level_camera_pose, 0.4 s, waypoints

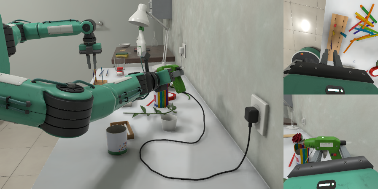R 116 256 1041, 69 3 72, 68 -37 -64, 55. L -275 298 1459, 0 100 6, 100 0 2, 17. Base. Camera 438, -1 30 95, 100 4 0
R529564510569503572568463436055 L431574615500600506600500502017 B500500500

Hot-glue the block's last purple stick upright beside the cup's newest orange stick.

L431583615500600506600500502017
